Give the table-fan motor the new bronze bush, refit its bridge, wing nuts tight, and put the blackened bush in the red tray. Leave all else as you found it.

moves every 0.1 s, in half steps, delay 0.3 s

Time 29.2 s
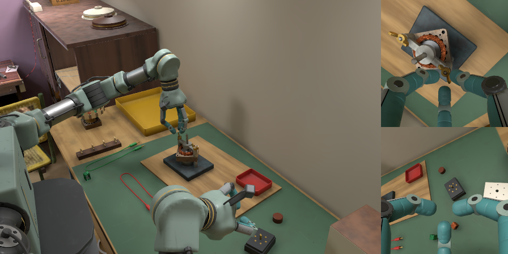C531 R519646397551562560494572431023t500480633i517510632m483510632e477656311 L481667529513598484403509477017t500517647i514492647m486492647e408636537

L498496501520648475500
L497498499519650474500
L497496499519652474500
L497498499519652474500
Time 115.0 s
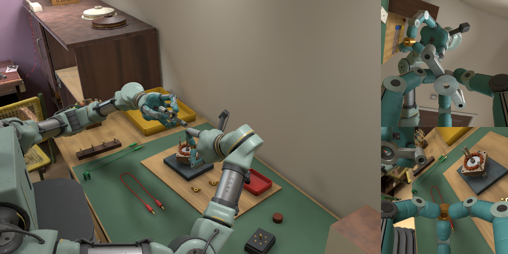C531 R494646470450544574551584484012t500486631i512508632m487506632e491657377 L479631486559491420556433548024t500522645i516490646m482490645e381665542

R462466537517500520500
R466484536
R473492532505500504500
R482498521i486488487m518494487
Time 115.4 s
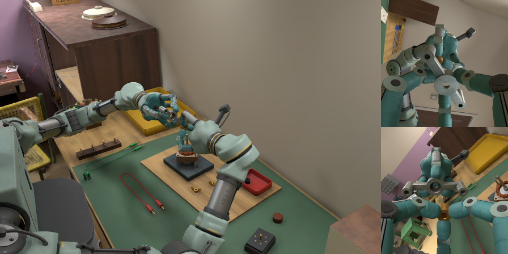C531 R488632474444513582528596503012t500486631i512508632m487506632e486667382 L479631486559491420556433548024t500522645i516490646m482490645e381665542

R489498509
hold
hold
hold
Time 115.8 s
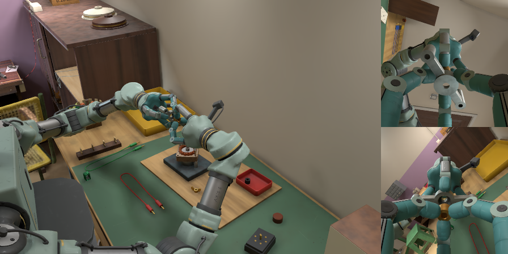C531 R484630479444507582523597507012t500486631i512508632m487506632e483670387 L479631486559491420556433548024t500522645i516490646m482490645e381665542

R495498503503498501500
R493498507504496502500m516491487
R490498511504496502500
R490498511
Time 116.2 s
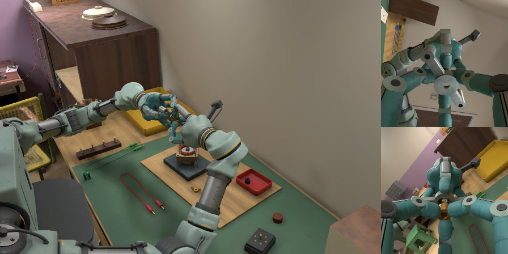C531 R483630480444507582523597507012t500486632i513506632m489508632e483670388 L479631486559491420556433548024t500522645i516490646m482490645e381665542

R489498509e493502519
R489498509
R489498509
R489498509i485491487m515490487
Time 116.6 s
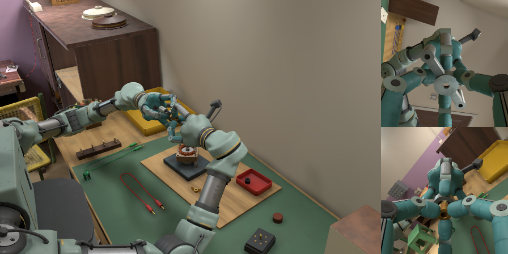C531 R482630482442505581522597509012t500486632i513506632m489508632e482670390 L479631486559491420556433548024t500522645i516490646m482490645e381665542

R488498510
R487500513 Li476521482m526523479
R484500515
R484500515
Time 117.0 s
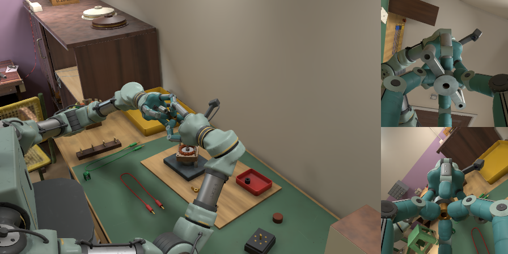C531 R481630483442505582522597510012t500486632i513506632m488508632e481671392 L479631486559491420556433548024t500522645i516490646m482490645e381665542

R488498508i485492489m515491488
R494498499
R499496491
R501496487
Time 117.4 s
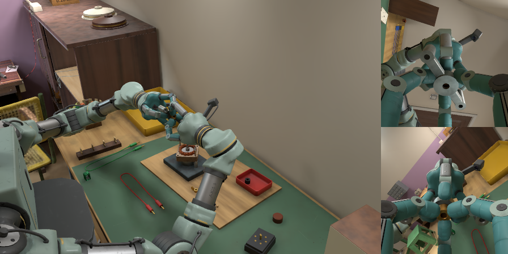C531 R480630485443505582522597510012t500485632i513506631m488507631e481671393 L479631487559491420556433549024t500522645i516490646m482490645e380665543

R501496487
hold
hold
R498496497
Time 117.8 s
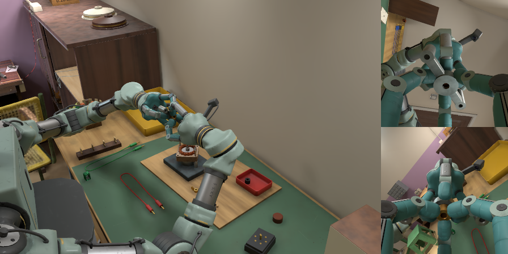C531 R481630484442505582522597509012t500485632i512506631m488507631e481671392 L479631486559491420556433548024t500522645i516490646m482490645e381665543

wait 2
Rt500506496i492496495m508495494
Rt500499500i499500500m501500500
Rt500498500i501501500m499501500
Rt500497500i503501500m498501500
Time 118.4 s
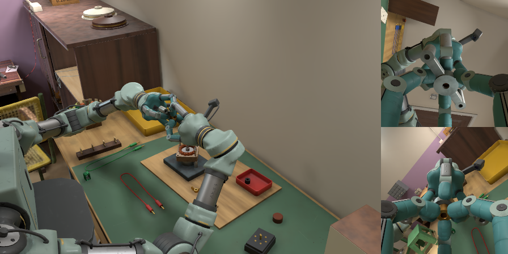C531 R481630483442505581522597510012t500485632i512506631m488507632e481671391 L479631486559491420556433548024t500522645i516490646m482490645e381665542

Rt500496500i503501500m497502500
Rt500497500
Ri502501500m498501500
Rm498501500
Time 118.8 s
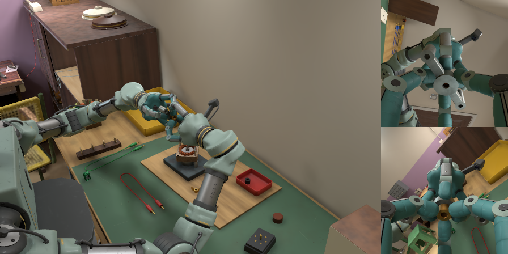C531 R481630483442505581522597510017t500482632i515507632m486508632e481671391 L479631486559491420556433548024t500522645i516490646m482490645e381665542

R503498491i501502500
R510496479t500500501
R520496465
R529496453499500498500m499500501
R534496442497502495500
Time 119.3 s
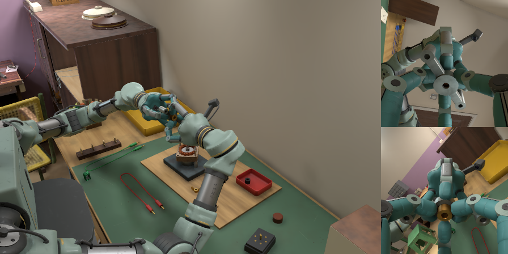C531 R481630483442505581522597510022t500480632i516509632m483510632e482671391 L479631486559491420556433548024t500522645i516490646m482490645e381665542

R537498431494506487500i501500501 Lt499470482m527523479
R537504417487510475500e527478428 L498498501503500505500
R539510399478518462500 L500502507507500515500
R539514384473522451500 L504506517516500528500
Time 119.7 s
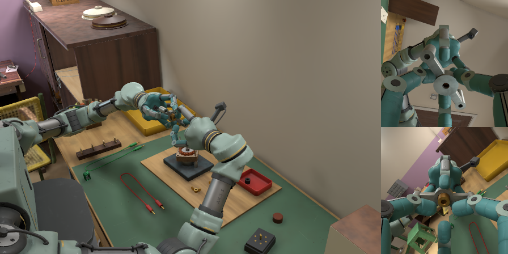C531 R487630475443508582525597508023t500480633i517510632m483510633e485669384 L479631486559491420556433548024t500522645i516490646m482490645e381665542

R543516375470526446500 L507512526525500546500
R544518372470526443500 L512516537532498558500
R545518371469528441500e513448368 L514518543538494566500
R544520372469528441500e501452369 L514520548540490569500
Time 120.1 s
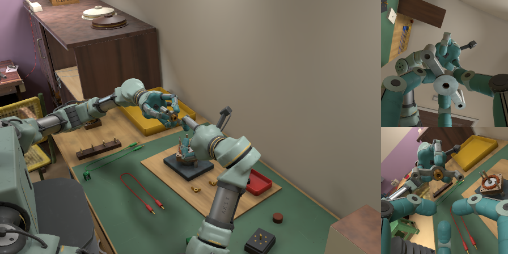C531 R493633460455528585544590494024t500480633i517509633m483510633e489666372 L480632487559500419562436545024t500522645i516490646m482490645e381661544

R544520372471528440500e491456372 L515520550541486571500
R542520373471528440500e481460372 L514522548543482570500
R542522373473530439500e472466375 L514522548543478567500
R542522373474530441500e463472376 L515522545546476563500
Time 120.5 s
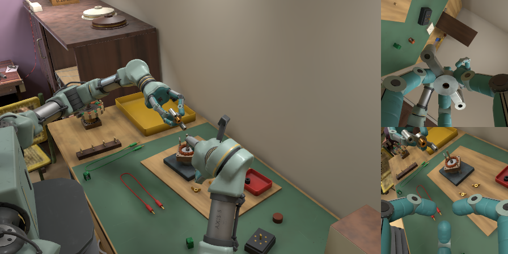C531 R501637439482553583567568472024t500480633i517509633m483510633e492658349 L482637495554537424582454536024t500522645i516490646m482490645e384644547

R542522373475530440500e454480380 L516522547547474562500
R541522379476528441500 L517522544549472561500
R537522388479526445500 L517522544550470558500
R530518407482522454500 L517524544550468556500
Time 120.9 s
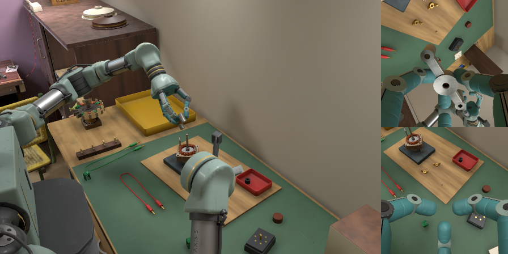C531 R510641419516565574579537451024t500480633i517509633m483510633e488652328 L484642503541572443590479538024t500522645i516490646m482490645e393627544

R522512431487516465500 L517526544554468554500
R512506456493510478500 L514532541552468547500
L513542535545472537500
L507550526533480526500
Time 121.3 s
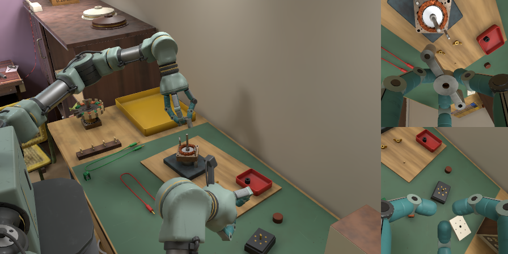C531 R518645399547563562577505436024t500480633i517509633m483510633e477649307 L487648513517595475586498552024t500522645i516490646m482490645e409609533

L504550517521488515500
L499540510
hold
L496508500
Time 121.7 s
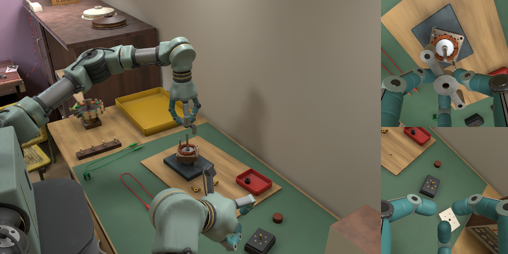C531 R519646396551561560576500435024t500480633i517509633m483510633e475649305 L489655518501600496578501562024t500522645i516490646m482490645e417605526

hold
L497498499500500500500
hold
hold
